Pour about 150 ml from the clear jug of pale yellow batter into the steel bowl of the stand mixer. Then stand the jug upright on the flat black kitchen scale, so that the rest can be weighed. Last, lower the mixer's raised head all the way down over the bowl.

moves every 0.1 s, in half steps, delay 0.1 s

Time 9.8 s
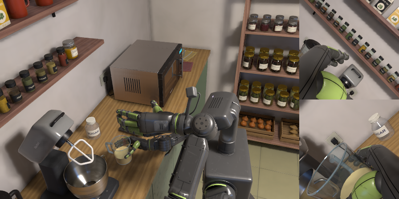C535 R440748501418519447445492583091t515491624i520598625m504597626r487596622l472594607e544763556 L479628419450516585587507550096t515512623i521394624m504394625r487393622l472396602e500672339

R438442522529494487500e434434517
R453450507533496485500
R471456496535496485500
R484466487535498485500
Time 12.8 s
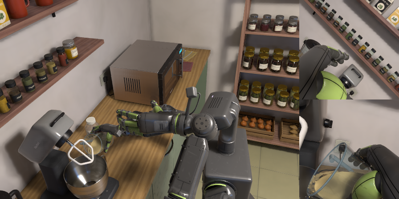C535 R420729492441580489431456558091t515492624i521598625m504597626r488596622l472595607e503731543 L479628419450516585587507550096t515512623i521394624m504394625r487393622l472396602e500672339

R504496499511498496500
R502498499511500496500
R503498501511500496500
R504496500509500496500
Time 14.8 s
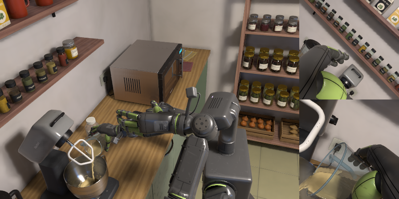C535 R420728492449585507426452548091t515491624i521598626m504597626r488596622l472594607e499725539 L479628419450516585587507550096t515512623i521394624m504394625r487393622l472396602e500672340

hold
hold
R504498500494500502500
R503500501486500508500
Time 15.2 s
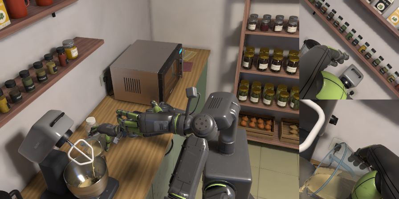C535 R420729492448585506427452548091t515491624i521598626m504597626r488596621l472594607e500726540 L479628419450516585587507550096t515512623i521394624m504394625r487393622l472396602e500672340

R503498503476500511500t499533503r500494501l501501500
R504496505471500513500
R505500507467500515500e520526520
R505506509465500515500i499482502r500495500l500498501e526532524
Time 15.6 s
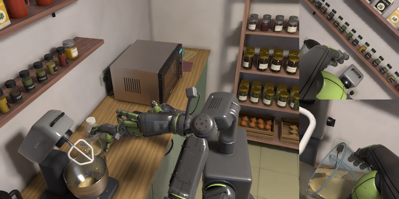C535 R420729492440579488431456557091t515492624i522598626m504597626r488596622l473595607e503731543 L479628419450516585587507550096t515512623i521394624m504394625r487393622l472396602e500672340

R514510527465502515500l499500500e542538537
R522514545467502515500
R523514549471500513500
R519512540476500511500i500481502m500491500r500494501l501501500
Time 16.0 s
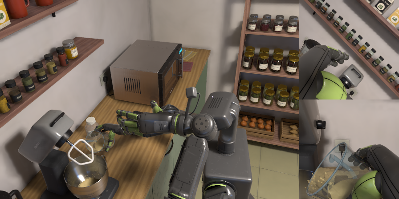C535 R423732499432567470435465567091t515492624i521598625m504597626r487596621l472595607e514739552 L479628419450516585587507550096t515512623i521394624m504394625r487393622l472396602e500672339

R514504525484500508500
R507498512491500504500
R503496503496500501500
hold
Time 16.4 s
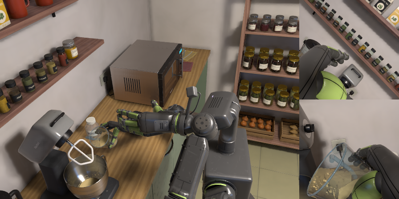C535 R424732502430562465436468570091t514492624i521598625m504597626r487596622l473595607e519742555 L479628419450516585587507550096t515512623i521394624m504394625r487393622l472396602e500672339

hold
R503496501
hold
hold
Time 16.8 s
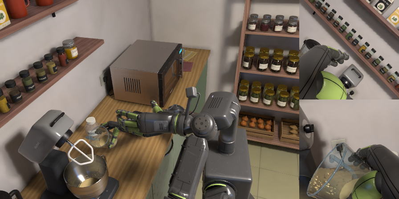C535 R424732502430562465436468570091t514492624i521598625m504597626r487596622l473595607e519742555 L479628419450516585587507550096t515512623i521394624m504394625r487393622l472396602e500672339

hold
Rt501532503m500491500l499501500
R504496500498500501500
R505500502496500501500
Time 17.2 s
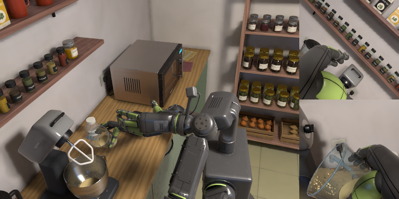C535 R424732502430562465436468570091t514492624i521598625m504597626r487596622l472596607e519742555 L479628419450516585587507550096t515512623i521394624m504394625r487393622l472396602e500672339

R505504507493500503500l500498501
R507508512486500508500
R511512517478500510500
R513518523473502513500e543524518
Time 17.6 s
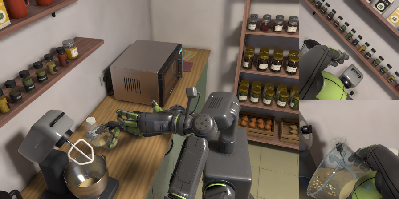C535 R425734504428556460437472573091t515492624i521598625m504597626r487596622l472595607e524746557 L479628419450516585587507550096t515512623i521394624m504394625r487393622l472396602e500672339

R515522528467502515500
R518526542466502517500
R524528557468506517500
R532530578472508515500
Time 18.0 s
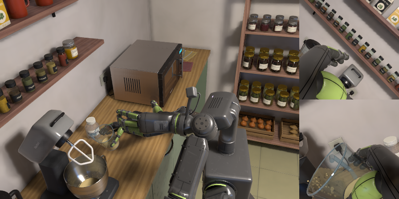C535 R428739511422537449441483579091t515492624i521598625m504597626r487596622l472595607e538752561 L479628419450516585587507550096t515512623i521394624m504394625r487393622l472396602e500672339

R538528593477510513500e591496530
R540524600484512508500
R540518600490514506500
R539518601493514505500
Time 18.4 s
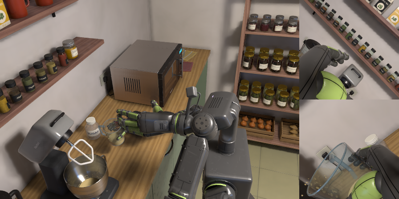C535 R436745534415522451449492586091t515492624i521598625m504597626r487596622l472595607e557749567 L479628419450516585587507550096t515512623i521394624m504394625r487393622l472396602e500672339

R539518601495514504500e569494506
R540518600495514504500e566514494
R540520600495514504500e561526485
R540518600495514504500e554534479
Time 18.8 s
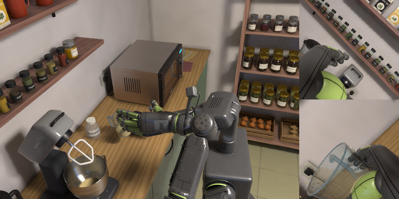C535 R444749555411518459457494590091t515492624i521598625m504597626r487596622l472595607e571751567 L479628419450516585587507550096t515512623i521394624m504394625r487393622l472396602e500672339

R543518601495516504500e547532478
R543516601495516504500
R540514600495514504500
R540516598495514504500
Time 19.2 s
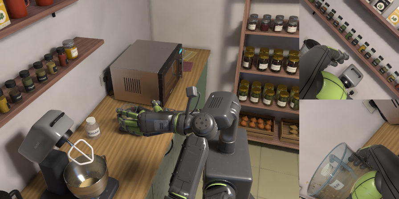C535 R451753575407514466466496594091t515492624i521598625m504597626r487596622l472595607e581754563 L479628419450516585587507550096t515512623i521394624m504394625r487393622l472396602e500672339

R539518596495514504500
R536522589495514504500
R531528576495512504500
R520536548
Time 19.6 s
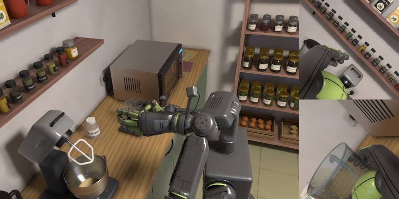C535 R459758596404510475475499597091t515492624i521598625m504597626r487596622l472595607e584757561 L479628419450516585587507550096t515512623i521394624m504394625r487393622l472396602e500672339

R510542522498504501500
R504540505
R501532497
R499522498
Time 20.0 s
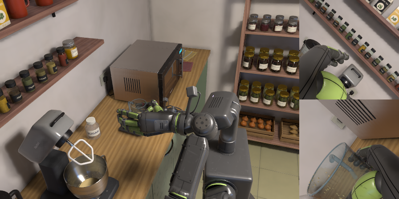C535 R461768602403509477477500597091t515492624i521598625m504597626r487596622l472595607e582763558 L479628419450516585587507550096t515512623i521394624m504394625r487393622l472396602e500672339

R501516497
R501516497
hold
hold
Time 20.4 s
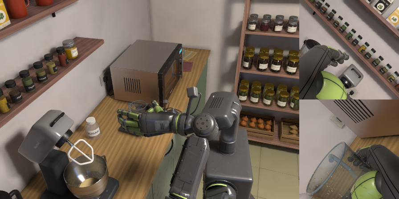C535 R461768601403508477477499597091t517492624i522598626m505597626r488596622l472595607e581764557 L480628419450516585587507550096t515512623i521394624m504394625r487393622l472396602e500672339

hold
Rt498516503i499490502m499495500r500497500 L493502505496500501500t500489501i500511501m500512500r500512500l500509505
Rt499500500i500500501m500500501r500501500 L487504511493500503500
Rt500498499i500502500m500502500r500502500l500502499 L476510522486498503500t500486501i500513500m500512500r500511500l501509504
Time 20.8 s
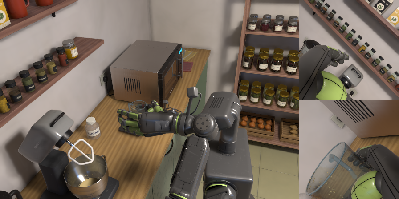C535 R461768601403509477477498597094t518490624i523600626m505598626r488597622l472595607e581764557 L478628420450518585586509549085t515503624i521404626m504403625r487403622l472402606e499672340

Rt499496498i500502500m500504500r500504500l500504498 L465514531481498505500t500488500i500511500m500512500r500512500l501509503
Rt499492496i499510496m500516495r500516496l500511494 L455518539473498508500t500488500i500512500m500512500r500512500l500508502
Rt500481488i499519489m500516493r500521492l499520487 L450520543468498510500t500488500i500512500m500512500r500512500l500509502
Rt499485492i499515492m500513494 L448520543468498510500t500497500i500501500m500501500r500506500l500507501
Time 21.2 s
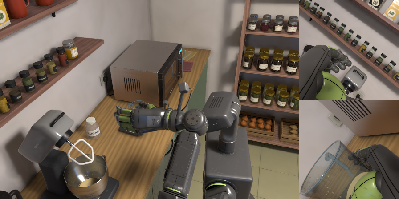C535 R461770602403509477477500597096t517484621i522606624m505608624r488607620l473600604e581765557 L471632427447529580585521548060t515491624i521416625m504416625r488415622l472412609e495671345

Rt498495496i499511493m499508495 L447520542468498510500t501486499i500506500m500503500r500506500l500507500
Ri499502498l499506495 L447520540465496509500t500497500i500504500m500505500l500504500
R503496497t499502501 L447520540465496509500t500497500m500505500l500503500
R511494500t500501501i500499500 L447518542468498510500t500495499i500504499l500501500
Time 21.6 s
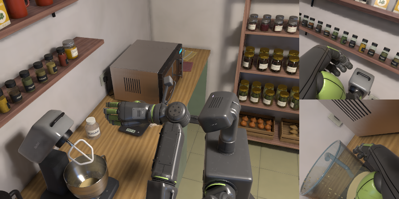C535 R461770602403509477477500597096t515475615i521619616m504619617r488619614l472615594e582764557 L458637436443545569582539542045t516482624i521423625m504421625r488422622l472420609e491669353

R520492503 L449516539468498510500t500501500i500501500m500501500
R537486507 L450516536466496511500i500499500
R553480510 L450514538466496511500
R567470513t500500499 L450514538468498510500
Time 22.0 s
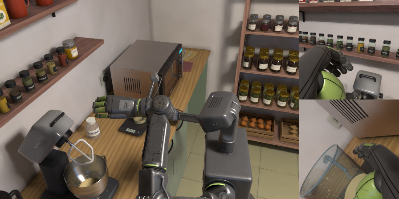C535 R466769603403509477477500597096t515475616i521619616m504619617r488619614l472617593e588761557 L446642445438556555578555531044t515482624i521424625m504423625r488422622l472421609e488667361

R573460517 L450512538468498510500
R573454517501500502500 L450512536468498510500
R568454515 L449510535468498510500
R557458510 L449510535466498513500
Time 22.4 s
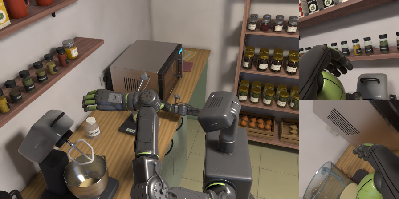C535 R481761606403509477477500597096t515475615i521619616m504619617r488619614l472617593e601751557 L435645454433564538573566517045t515483624i521423625m504423625r488422622l472421609e486665371

R544466509 L450508536466496513500
R530478506 L453506533469496510500
R519486504 L456506532471498509500
L463504527475498507500
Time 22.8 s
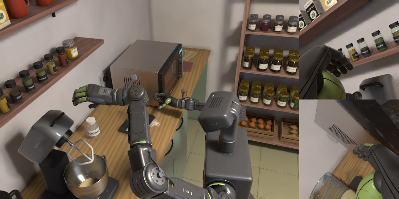C535 R489756608403509477477500597096t515475615i521619616m504619617r488619614l472617593e607745556 L423647461427566520567574501045t515483624i521423625m504423625r488422622l472421609e485664382

R503496497 L471502520481498507500
L483500511487500505500
L491498504493500503500
R503496497502500499500 L497498499
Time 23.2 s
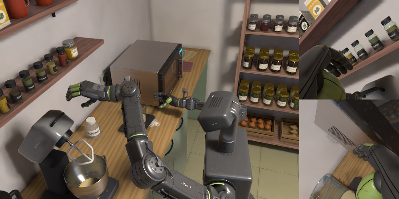C535 R490755608403509477477501597096t515475615i521619616m504619617r488619614l472617593e607745556 L417648466424565510564576491045t515483624i521423625m504423625r488422622l472421609e485664387

hold
hold
hold
hold
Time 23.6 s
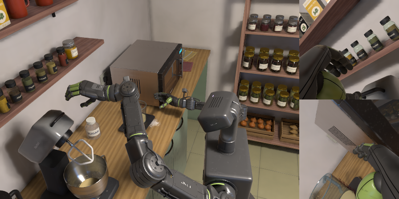C535 R490755608403510477477500597096t515475615i521619616m504619617r488619614l472617593e607745556 L417648466424565510564576491045t515483624i521423625m504423625r488422622l472421609e485664388

hold
R500496496 L504496494
L503494492
hold
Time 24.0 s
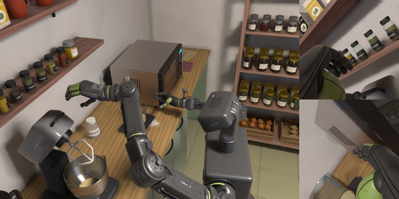C535 R490755608403510477477500597096t515475615i521619616m504619617r488619614l472617593e607745556 L417647465424564510564576491045t515483624i521423625m504423625r488422622l472421609e485664387

hold
L503498497
Lt500497500i500503500m500504500r500504500l500503500
L497504497t500494500m500502500r500505500l500505500
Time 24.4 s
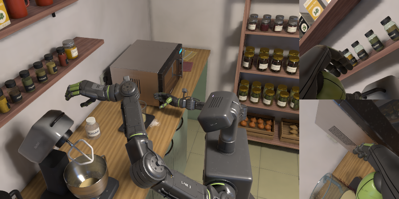C535 R490755608403510477477500597096t515475615i521619616m504619617r488619614l472617593e607745556 L417647465424565510564576491045t515483624i521423625m504423625r488422622l472421609e485664387

L490510497500498500500t500498500i500502500m500503500r500502500l500502500
L476522499500494500500t500492498i500504499m500503499r500502500l500502500
R501496497 L463532499500492500500t499500500i500502500m500502500
L451544501500490500500t500492499i500504500m500502500
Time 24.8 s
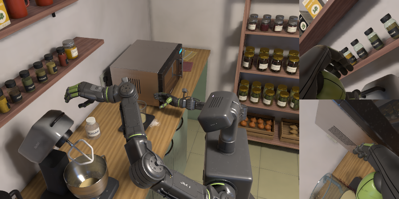C535 R490755608403510477477500597096t515475615i521619616m504619617r488619614l472617593e607745556 L413651465424565508564576493034t515476624i521427625m504427625r488426622l472424609e483666389

L445550502501488502500t500503501i500500501m500500501
L447548501501488502500
L454542498500492500500
L464532496500496500500
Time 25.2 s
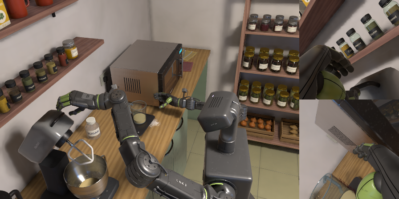C535 R490755608403510477477500597096t515475615i521619616m504619617r488619614l472617593e607745556 L401662466423564502564577498035t515478624i521428626m504428626r488427622l472425609e479672394

L473524497500498500500
L481516496
L488512496
L494504496
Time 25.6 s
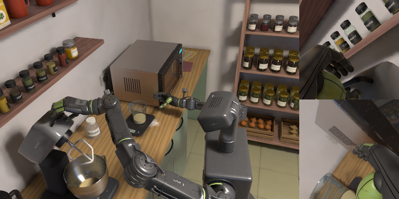C535 R490755608403510477477500597096t515475615i521619616m504619617r488619614l472617593e607745556 L395667466424565501565576499036t515479624i521428626m504428626r488427622l472425609e477674396

hold
hold
L503498497t500496500i500505500m500505500r500504500l500503500
L505498496t500495500i500506500m500506500r500505500l500505500
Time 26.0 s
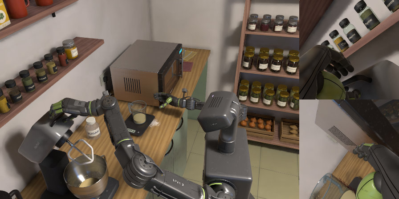C535 R490755608403510477477500597096t515475615i521619616m504619617r488619614l472617593e607745556 L395667466424565501565576499034t515478624i521429626m504429626r488428622l472426609e477675396

L505500496t500495500i500506500m500506500r500505500l500505500
L504500494t500495500i500506500m500506500r500505500l500505500
L504500494t500496500i500506500m500506500r500505500l500505500
L507500495t500496500i500507500m500506499r500505500l500505500
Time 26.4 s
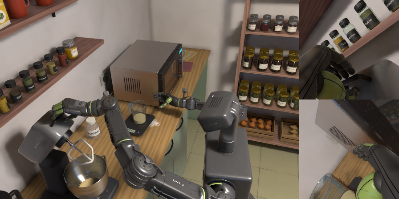C535 R490755608403510477477500597096t515475615i521619616m504619617r488619614l472617593e607745556 L395668466424565501565576499020t515472624i521437626m504437626r488434622l472432609e477675395

L512502493499500503500t500496500i500507499m500507499r500500499l500505500
L518508491500500506500t500496500i500507500m500502499r500500499l500506500
L535520485502500510500t500495500i500506500l500506500
L550532479500500511500t499495500i500501499l500506500
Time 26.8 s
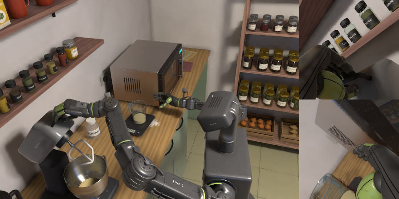C535 R490755608403510477477500597096t515475615i521619616m504619617r488619614l472617593e607745556 L399670465421561501561579499014t516467625i521441627m504435627r487433622l472440609e477674391

L559542475501500513500t499495500m500504498r500501500l500506500
L559548475501498515500t500495500l501506500
L556550479501498515500t500495500
L554550479499500515500t500495500e502498482
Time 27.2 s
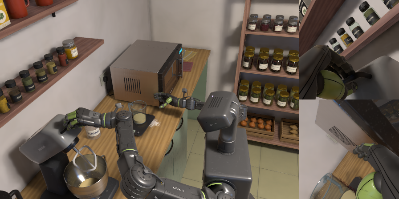C535 R490755608403510477477500597096t515475615i521619616m504619617r488619614l472617593e607745556 L410680460415552501552585500008t515461625i521441626m504436626r487434622l473447610e476676383

L550554481499500515500t501495498i500504499m500504498r500501500l500497500e512484491
L549556481501500515500t502483493i499511496m500508497r500502499e517474504
L547558482501500513500t504473486i499518493m500512495r500504499e516474515
L543558484499500513500t504470484i499519492m501512495e515476528
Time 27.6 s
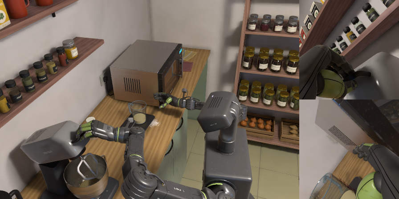C535 R490755608403510477477500597096t515475615i521619616m504619617r488619614l472617593e607745556 L419692457409542502542591500004t515458624i521442625m504437626r487435621l473444609e479672382

L541560484499498515500m501513495e508488538
L539560485501498515500r501503499e495506538
L535558486501500513500e492512541
L530552489501500513500e497508548
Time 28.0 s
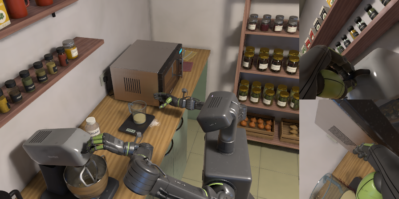C535 R490755608403510477477500597096t515475615i521619616m504619617r488619614l472617593e607745556 L426706454405532501532595499002t516458624i524443625m504437626r488437621l473444610e479671389

L525542493500500511500e499506548
L521532494500500506500e501506540
L518524495500500506500e500506534
L516522496e500508534
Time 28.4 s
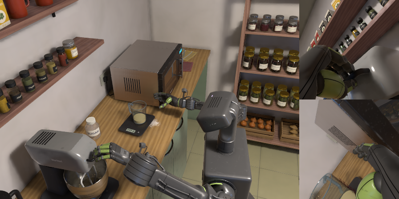C535 R490755608403510477477500597096t515475615i521619616m504619617r488619614l472617593e607745556 L428713453404527501527596499002t517458624i524443625m504438626r488438620l473444610e479673398

L516522496501500504500e504504539
L516522496500500506500e512500549
L515522499e522494562
L514518497500500506500e530490568
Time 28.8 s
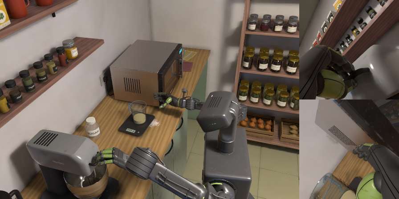C535 R490755608403510477477500597096t515475615i521619616m504619617r488619614l472617593e607745556 L430720452403523501523597499002t517458624i524444625m504439625r488438620l473444610e481673407

L512512498e527494558
L512510498501498504500e518500540
Lt501471485i496518492m500510496r500501500e509502522
L510504498
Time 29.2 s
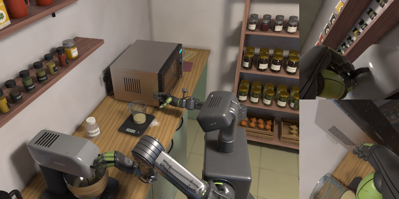C535 R490755608403510477477500597096t515475615i521619616m504619617r488619614l472617593e607745556 L430722452402519501519598500002t517457623i524443625m504437626r488438620l473444610e485672415

Lt500473486m500512495r500502500
Li494520491
Lt500479490i495516493m501510496
Lt500493497i497505498m500503499r500501500
